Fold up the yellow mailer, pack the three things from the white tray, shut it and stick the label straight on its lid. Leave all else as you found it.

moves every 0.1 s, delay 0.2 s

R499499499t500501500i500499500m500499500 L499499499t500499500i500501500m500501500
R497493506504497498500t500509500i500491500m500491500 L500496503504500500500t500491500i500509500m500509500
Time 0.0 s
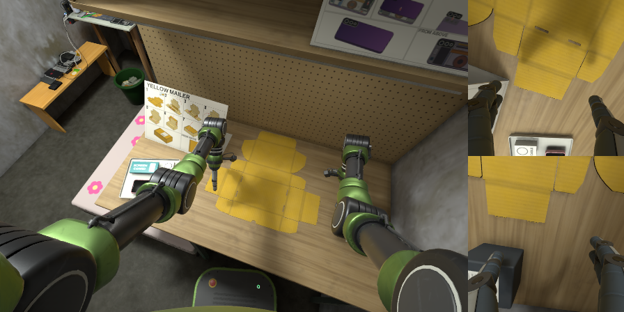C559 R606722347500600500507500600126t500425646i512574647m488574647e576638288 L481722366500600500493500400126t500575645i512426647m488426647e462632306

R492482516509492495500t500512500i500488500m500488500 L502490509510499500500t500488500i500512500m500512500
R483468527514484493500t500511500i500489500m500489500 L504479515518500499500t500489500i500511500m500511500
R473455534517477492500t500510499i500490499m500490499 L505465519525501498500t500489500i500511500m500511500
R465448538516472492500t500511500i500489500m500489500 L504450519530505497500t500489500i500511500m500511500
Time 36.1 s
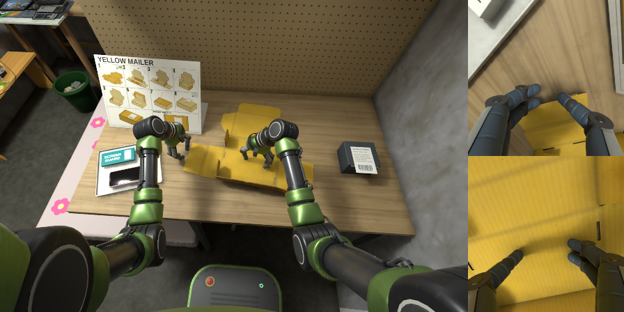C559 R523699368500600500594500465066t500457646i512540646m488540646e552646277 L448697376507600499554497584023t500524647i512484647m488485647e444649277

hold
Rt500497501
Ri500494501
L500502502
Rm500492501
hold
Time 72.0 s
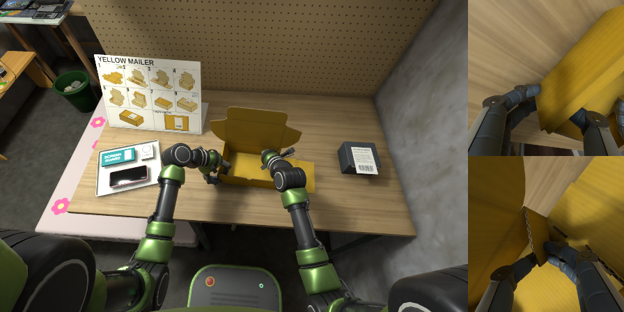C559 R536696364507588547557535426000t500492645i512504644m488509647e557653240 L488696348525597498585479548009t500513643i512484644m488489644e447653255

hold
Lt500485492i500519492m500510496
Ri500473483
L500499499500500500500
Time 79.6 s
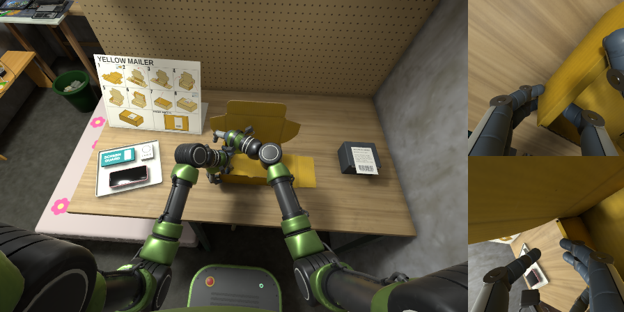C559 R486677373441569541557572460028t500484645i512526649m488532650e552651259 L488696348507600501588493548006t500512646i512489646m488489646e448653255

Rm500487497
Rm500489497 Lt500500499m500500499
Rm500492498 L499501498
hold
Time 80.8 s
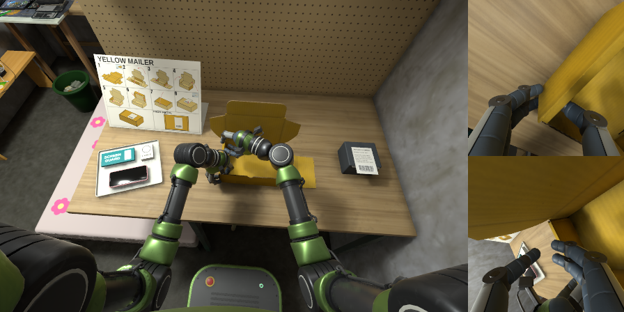C559 R496672368442571540558570459016t500483646i512516647m488516647e554652255 L488694347507600501588493548014t500516646i512486647m488485647e448653255

R571481480490505489500 L527452513510517505500
R572484483488508487500 L538472520514523506500
R573488485486511486500 L541507522514522505500
R574491487484515485500 L536535520510516503500
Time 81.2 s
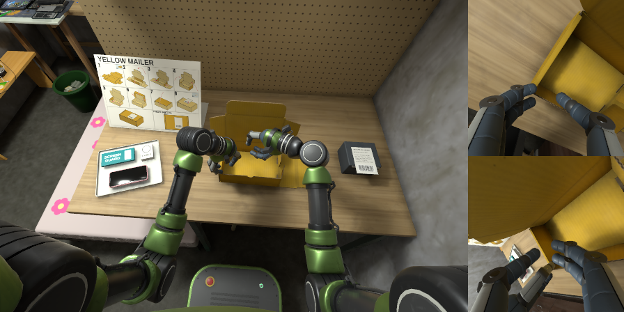C559 R523664360453582534564558449016t500483646i512516647m488516647e557653249 L496676352503599511595494531030t500524646i512478647m488478647e452652264

R574497489482519485500 L525548515506509502500
R574502491481522485500 L516547511
R573511493480524487500 L509538507
R571519495480525489500 L505531504501500499500
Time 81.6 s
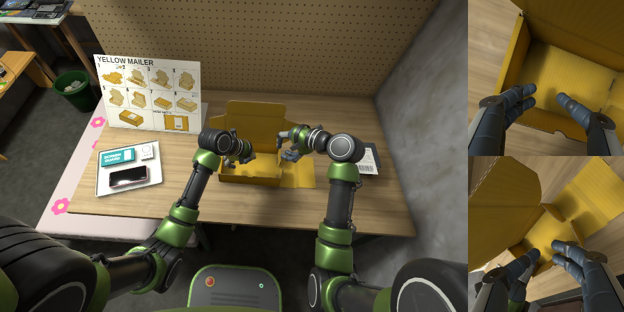C559 R545662356471592526561538430016t500483646i512516647m488516647e558652251 L506687358501598519598496517030t500524646i512477647m488477647e454651266

R566532497482524491500 L503530502
R560543500485521493500 L501531500
R550554502488517495500 L500523499
R541561504491512496500
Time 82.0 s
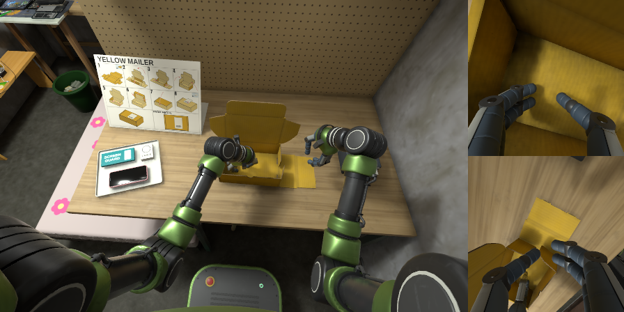C559 R572673355489599508538512408016t500483646i512516647m488516647e561652257 L508699360502598521599495516029t500524646i512477647m488479644e454651267

R530559507494508497500 Lm500497505
R521551507 Lm500496505
R512533505499502499500 Lm500496506
R505517503 Lm500495507
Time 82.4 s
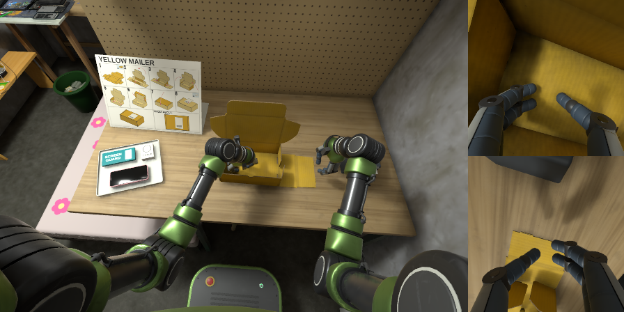C559 R584690357492600501528503404016t500483646i512516647m488516647e563651260 L508699361501598521599495516029t500524646i512477647m488479643e455651269

hold
L500517497m500494508
Lt500499500m500493508
Lm500492508
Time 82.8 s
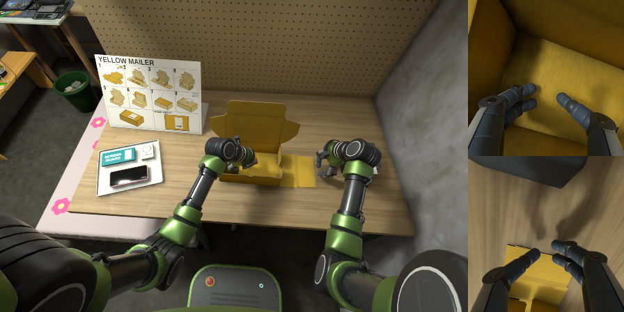C559 R586696357493600501527503404016t500483646i512516647m488516647e564651261 L508699361501598521599496516029t500525646i512477647m488480643e455651269

Lm500491508
Lm500490508
R501501503
Lm500489507
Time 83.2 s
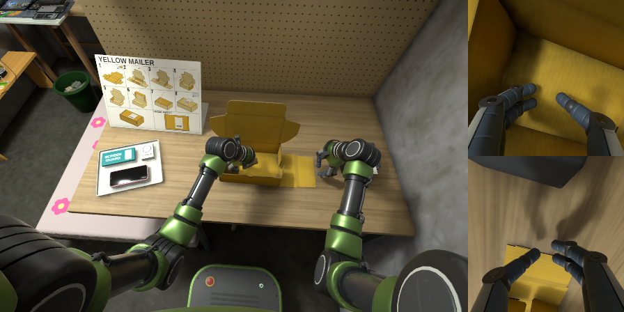C559 R586696358493600501527503404016t500483646i512516647m488516647e564651261 L508699361500598520599496516028t500524646i512477647m488480645e455651269

Lm500488507
hold
Lm500487507
hold
Lm500487507
R500504502 Lm500486507
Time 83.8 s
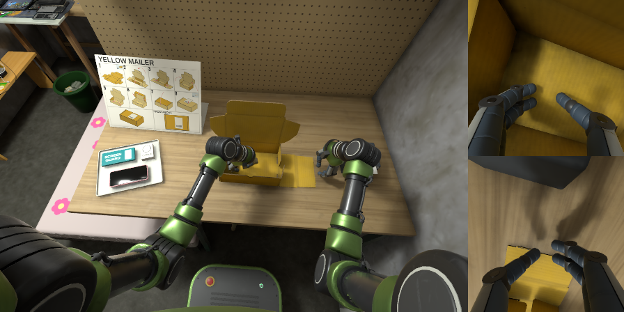C559 R586696358493600501527503404016t500483646i512516647m488516647e564651261 L508699361500598520599496516029t500524646i512477647m488479646e455651270

R500513502 L499520498
R497519502 L499521498m500485506
R490515502
R484507503 Lm500485506
R483502502 Lm500485506
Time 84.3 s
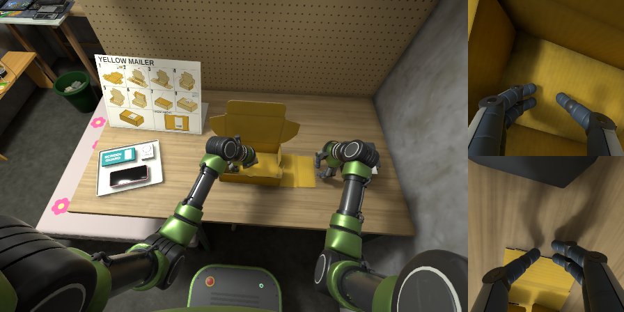C559 R585700358493600501527503404016t500483646i512516646m488516647e563651261 L508699362500598520599496517029t500524646i512477647m488479646e455651270

R485499502 Lm500485506
R486495500i500500501 Lm500486506
R486491499t500496501
R486490499
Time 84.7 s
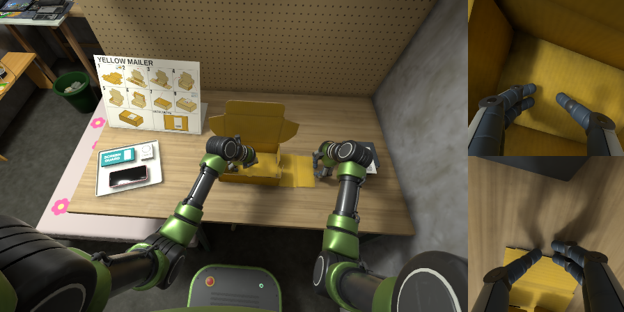C559 R582700359494600501526503403013t500486645i512516646m488516647e562651261 L508698362500598520599497517031t500524646i512477647m488475646e454651270

R487490500499499503500t500494502 Lm500490506
R488490501499499505500m500499500 Lm500491506
R487489501500499507500t500493503 Lm500492506
R485489501500500509500t500492503m500498500
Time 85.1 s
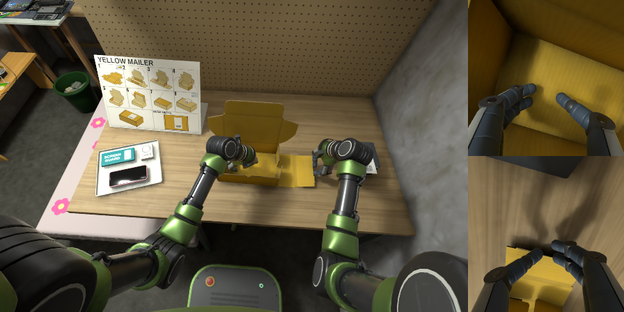C559 R581696359494600501526503404013t500487644i512516647m488517647e562651261 L508698362499598520599497517032t500524646i512477647m488473647e455651270

R483489501500500509500t500491503 Lm500494505
R480490502500500510500
R484494501t500490503 Lm500495505
R499502500499500502500t500490503m500498500 Lm500496505
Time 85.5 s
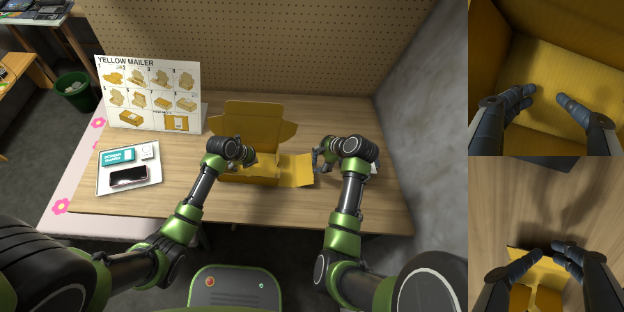C559 R578690359486599502527506404013t500486645i512516647m488517647e562651262 L508698362499598520599497516032t500524646i512477647m488473647e455651271

R514514499498501496500t500490503m500498500
R523527499498501491500t500490503 Lm500496505
R522530500499500490500t500491502m500501500
R515522500t500502499
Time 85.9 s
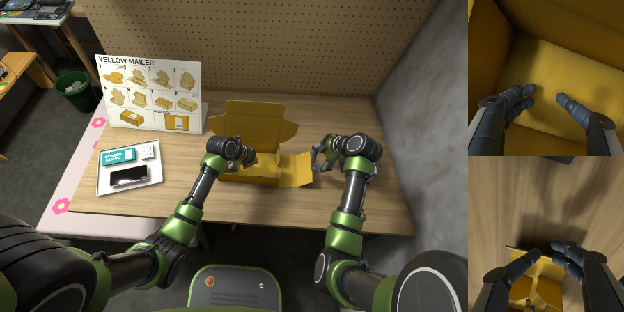C559 R579689359484599502527506404015t500483645i512516647m488515647e564651262 L508698362499598520599497517030t500524646i512477647m488475647e455651270

Rt500506498
Rt500507498 Lm500495504
hold
hold
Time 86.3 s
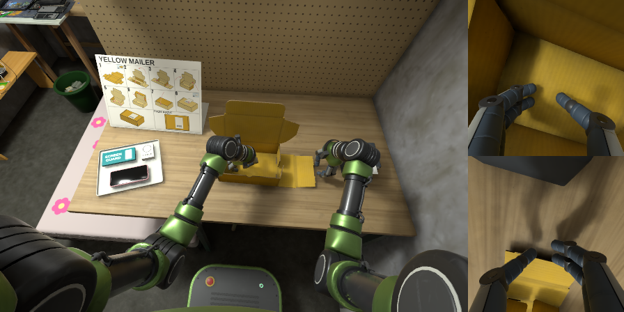C559 R585697358492600501527503404019t500480646i512516647m488516647e564651261 L508698362499598520599497517030t500524646i512477647m488476647e455651270

R495506502499501498500 L497521497501501497500
R490511501499501496500 L495521497m500497505
R487510501 L495521498
R488505501500500501500
